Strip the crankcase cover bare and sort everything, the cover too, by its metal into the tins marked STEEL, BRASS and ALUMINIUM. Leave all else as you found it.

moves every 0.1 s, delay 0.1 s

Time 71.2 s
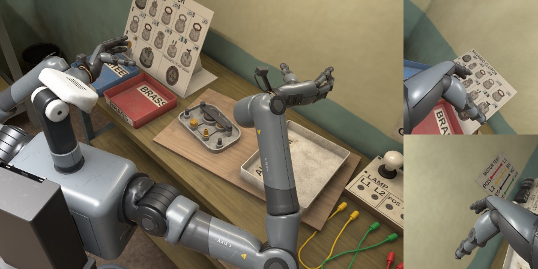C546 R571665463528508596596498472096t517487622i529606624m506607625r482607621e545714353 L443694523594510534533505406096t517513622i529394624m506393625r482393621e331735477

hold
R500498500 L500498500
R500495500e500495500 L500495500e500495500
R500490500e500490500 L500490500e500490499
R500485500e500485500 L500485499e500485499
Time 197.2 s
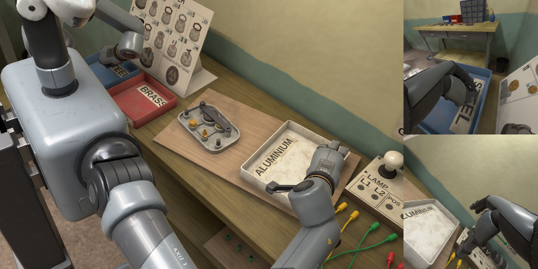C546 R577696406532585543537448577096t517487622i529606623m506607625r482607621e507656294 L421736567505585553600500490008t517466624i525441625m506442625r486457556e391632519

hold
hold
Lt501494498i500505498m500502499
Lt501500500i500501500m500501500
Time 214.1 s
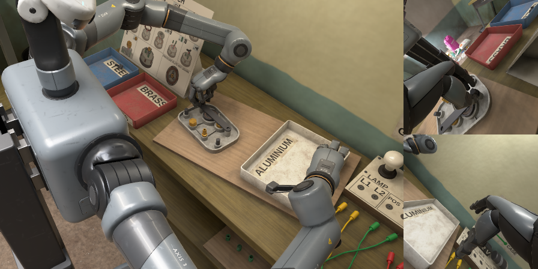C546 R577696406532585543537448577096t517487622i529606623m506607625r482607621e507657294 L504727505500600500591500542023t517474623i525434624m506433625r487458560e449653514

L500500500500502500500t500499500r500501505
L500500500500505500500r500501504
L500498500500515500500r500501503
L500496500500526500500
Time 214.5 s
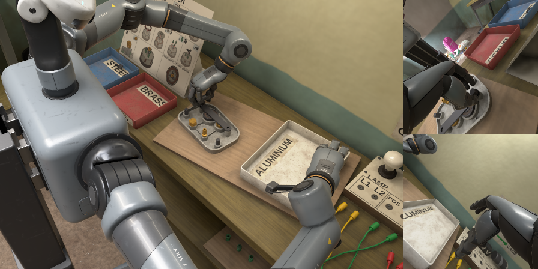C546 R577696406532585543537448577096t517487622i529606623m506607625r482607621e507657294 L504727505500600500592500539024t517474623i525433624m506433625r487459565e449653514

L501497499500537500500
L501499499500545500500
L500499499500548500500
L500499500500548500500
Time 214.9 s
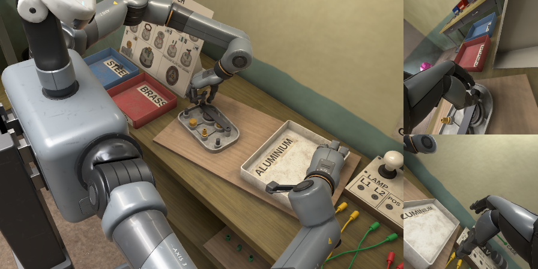C546 R577696406532585543537448577096t517487622i529606623m506607625r482607621e507657294 L505726505500600500597500477024t517473623i525433624m506433625r487460566e451646513

L500500500500548500500e495478502
L499500500500548501500
L499500500500548501500
L500500500500548500500
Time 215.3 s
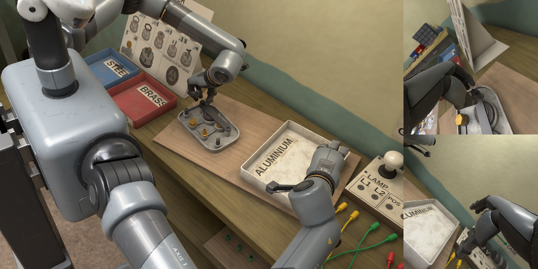C546 R577696406532585543537448577096t517487622i529606623m506607625r482607621e507657294 L504727505500600500556500417024t517473623i525433624m506433625r487460566e448637515

L500499499500548500500
L499500499500547500500
L499500500499546500500
L500500500499544500500
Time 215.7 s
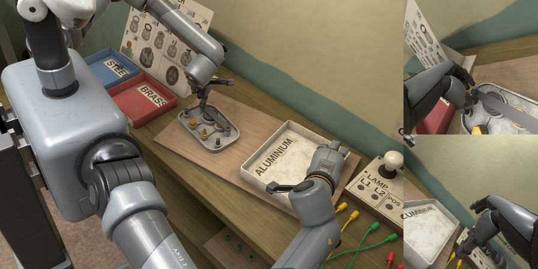C546 R577696406532585543537448577096t517487622i529606623m506607625r482607621e507657294 L505727505500600500486500401024t517473623i525433624m506433625r487460566e435630519

L499500499500540500500
L499500499500536500500
L500500500500533501500e474492502
L500500501499531500500
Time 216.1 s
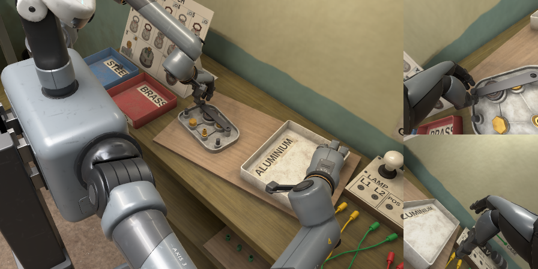C546 R577696406532585543537448577096t517487622i529606623m506607625r482607621e507657294 L504726504500600500433500426024t517473623i525433624m506433625r487460566e422627521

L500500501499528500500
L500500500499525500500
L500502500499520500500
L500504501500515500500t500497500i500502500m500503500
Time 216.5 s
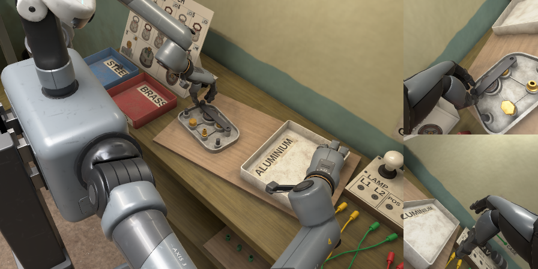C546 R577696406532585543537448577096t517487622i529606623m506607625r482607621e507657294 L504726504500600500410500456024t517473623i525433624m506433625r487460566e416626521

L500503501500508500500t500495500i500504500m500505500
Li500504500m500505500
Lt500496500i500505500m500506500
Lt500496500i500505500m500506500
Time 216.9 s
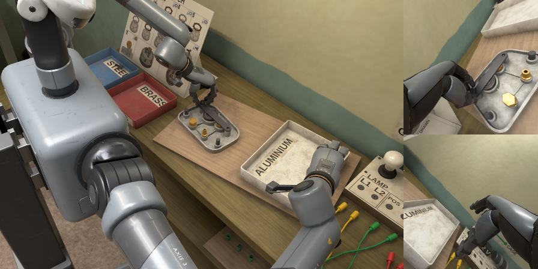C546 R577696406532585543537448577096t517487622i529606623m506607625r482607621e507657294 L504727505500600500405500469016t517469624i525436625m506437625r487460566e415625521

Lt500501500i500505500m500506500
Li500505500m500501499
Lt500498500i500501500m500502499
Lt500491498i500502499m500504498r500500499
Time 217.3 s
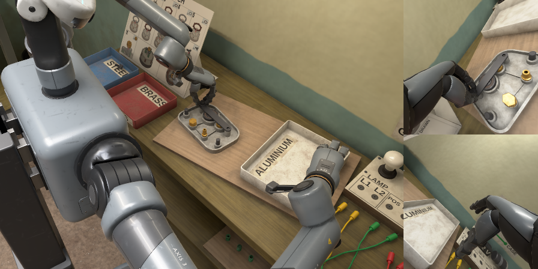C546 R577696406532585543537448577096t517487622i529606623m506607625r482607621e507656294 L505727505500600500405500469012t517470624i525441625m506441626r487460566e415625521

Lt501485496i500504498m500507497r500500497
Lt501487496
Lt501489497r500500497
Lr500500497
Lr500500497
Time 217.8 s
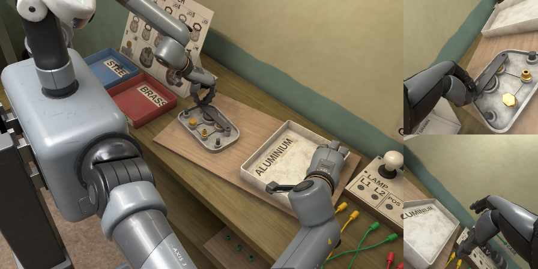C546 R577696406532585543537448577096t517487622i529606623m506607625r482607621e507656294 L504727505500600500405500469009t517467623i525442624m506441625r487460563e415625521

Lr500500497
L499500500500499500500
L500500500500494500500r500499497
L500500501500487500500
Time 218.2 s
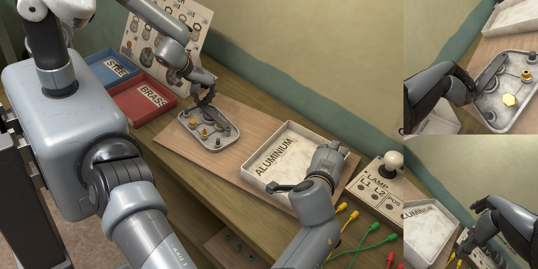C546 R577696406532585543537448577096t517487622i529606623m506607625r482607621e507656294 L504727505500600500405500467009t517467624i525442624m506441625r487460559e415626521

L500500501500479500500e512500500
L501500501500472500500r500499499
L501499501501468500500t500488496i500505498
L501499501501465500500t501487496m500508497r500499499
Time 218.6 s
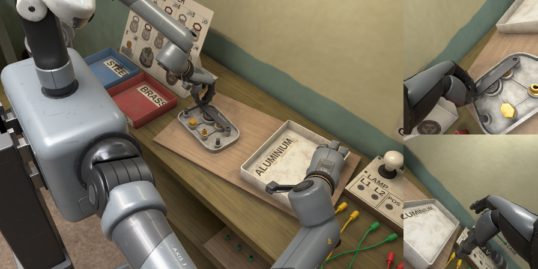C546 R577696405532585543537448577096t517487622i529606623m506607625r482607621e507656294 L504727505500600500423500437009t517467624i524442624m506441625r487458557e422627521

L501500501500461500500t501485495i500506498m500509496
L501499501500457499500t501484495
L501499501501453500500
L501499501501450500500e537513491
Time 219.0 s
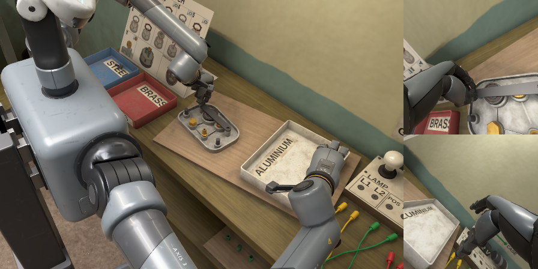C546 R577696406532585543537448577096t517487622i529606623m506607625r482607621e507656294 L505728505500600500473500404009t517467623i524442624m506441625r486458556e436632519

L501499501500448500500
L501499501500447500500
L500499501500446500500
L500499501500446499500
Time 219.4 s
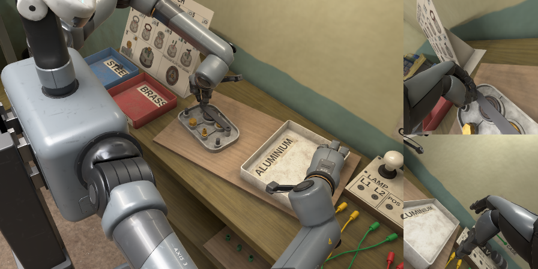C546 R577696406532585542537448577096t517487622i529606623m506607625r482607621e507656294 L505728505500600500541500409008t516467623i524442624m506441625r486458556e446638515

L500499500500447499500
L500499500500447499500
L499500500500447500500
L499500499500448500500
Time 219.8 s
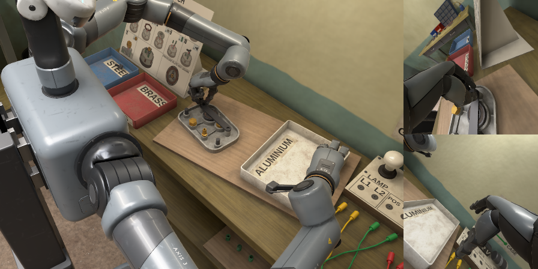C546 R577696406532585542537448577096t517487622i529606623m506607625r482607621e507656294 L505727506500600500598500478008t516466623i524442624m506441625r486458556e452649513

L499500499500456499500
L499500499501466499500t502489497i500505499m500507497
L499500499501479500500t501496499i500502499m500503499
L500500500500491500500t500501500i500499500m500499500
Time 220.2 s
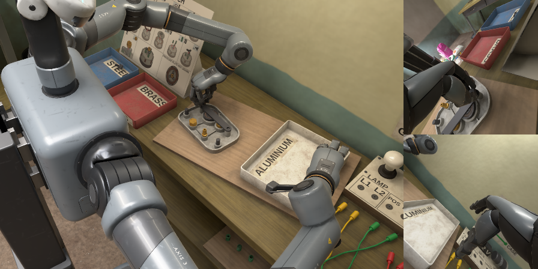C546 R577696406532585542537448577096t517487622i529606623m506607625r482607621e507656294 L504727506500600500594500534009t517467624i524442624m506441625r486458556e449654514

L500500500i500498500m500498500
Lt500501500i500498500m500498500
L500500500500500500500t500502500i500498500m500498500
Lt500506500i501494500m500494500r500501502
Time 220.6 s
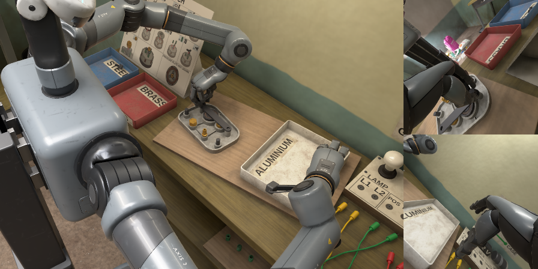C546 R577696406532585543537448577096t517487622i529606623m506607625r482607621e507656294 L504727506500600500591500542013t517469624i525440624m506439625r486458556e448654514

Li501494500r500501505
Lt500503500m500496499r500501505
Lr500501506
Li500499500r500501505
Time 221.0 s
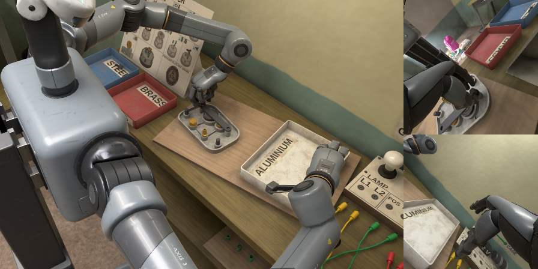C546 R577696406532585543537448577096t517487622i529606623m506607625r482607621e507656294 L504727506500600500591500542024t517474624i525434624m506433624r487459562e449654514

L500500500500502500500r500501504
L500499500500506500500
L500497499500515500500r500500501
L500496499500525500500e506489498
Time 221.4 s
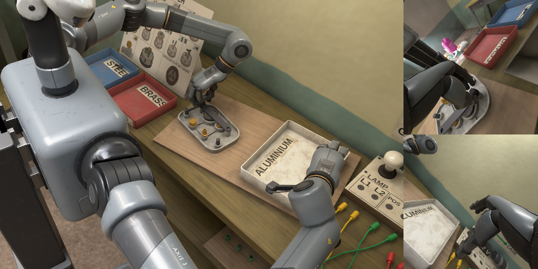C546 R577696406532585542537448577096t517487622i529606623m506607625r482607621e507656294 L504727506500600500595500531024t517474624i525433624m506433624r487460566e449653514

L500497499500536500500r500500501e508484497
L500499500500545500500e509475497
L500500500500548500500
L499500500500548501500
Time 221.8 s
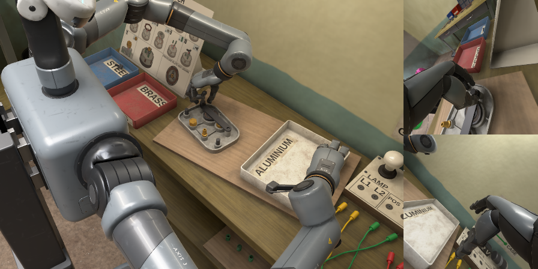C546 R577696406532585543537448577096t517487622i529606623m506607625r482607621e507657294 L505727505500600500595500468024t517474624i525433624m506433624r487460567e452644512

L500499500500548501500
L500499500500548500500
L499500500500548500500
L499500500499548500500
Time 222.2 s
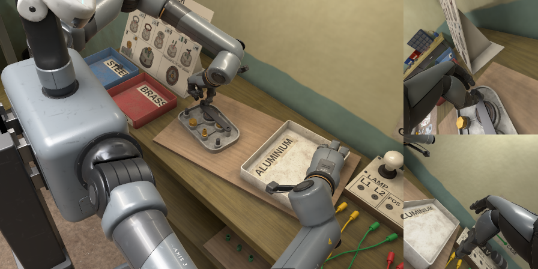C546 R577696406532585543537448577096t517487622i529606623m506607625r482607621e507657294 L505726505500600500549500413024t517474624i525433624m506433624r487460567e448636514

L500500500499548500500
L500499499500548500500
L499500499500546500500
L499500499500543501500
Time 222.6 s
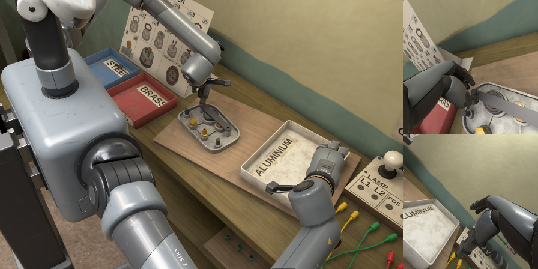C546 R577696406532585543537448577096t517487622i529606623m506607625r482607621e507657294 L505727505500600500478500403024t517474624i525433624m506433624r487460567e436630518

L500500500500540500500
L500500500499537500500
L499500500499533500500
L499500500500531500500
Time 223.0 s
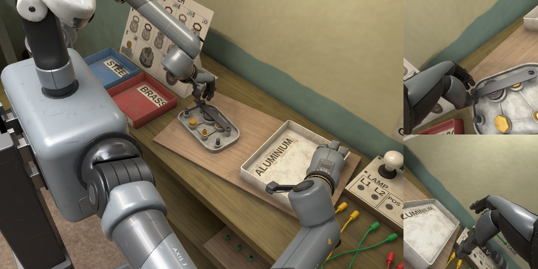C546 R577696406532585543537448577096t517487622i529606623m506607625r482607621e507657294 L505726505500600500428500430024t517474624i525433624m506433624r487460567e422627521

L500500500500528500500
L500501501499525500500
L500502501499520500500
L500503500500515500500t500497500i500502500m500502500
